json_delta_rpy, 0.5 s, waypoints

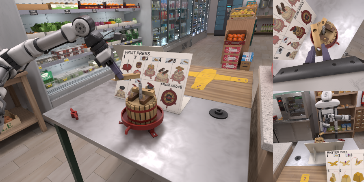R 687 -51 233, 33 -34 -88, -73 -68 -1, 21. Camera 241 -484 449, 71 56 -43, 59 -80 -7

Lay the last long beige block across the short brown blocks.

{"arm": {"position": {"x": -6.2, "y": -48.8, "z": -13.5}, "rotation": {"roll": 0.0, "pitch": 0.5, "yaw": -31.3}, "grip": 0.08}}
